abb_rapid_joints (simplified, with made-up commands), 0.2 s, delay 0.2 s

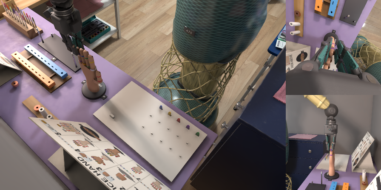R joints 159 16 12 113 -25 -52 108, 655 -222 1051, 0 0 -100, -100 -7 0, 18. Torso joints 551. Camera 952 375 1628, -44 -37 -82, -67 74 2
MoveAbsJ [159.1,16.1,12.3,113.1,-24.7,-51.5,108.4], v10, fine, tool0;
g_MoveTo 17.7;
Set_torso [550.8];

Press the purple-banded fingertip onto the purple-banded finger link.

MoveAbsJ [158.7,16.0,12.1,113.3,-24.8,-50.9,108.4], v10, fine, tool0;
g_MoveTo 0.0;
